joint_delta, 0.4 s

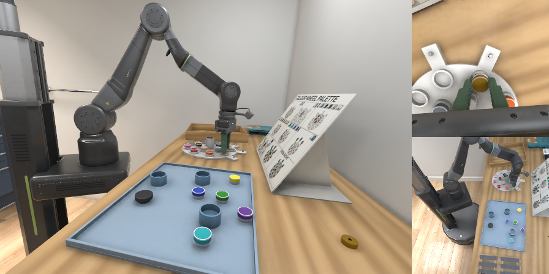R joints 13 40 83 0 57 30, 548 -178 37, 0 0 -100, -68 -73 0, 29. Torso joints 355. Camera 227 -847 249, 32 92 -22, 95 -32 5

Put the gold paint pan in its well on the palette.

R500505503500493500471
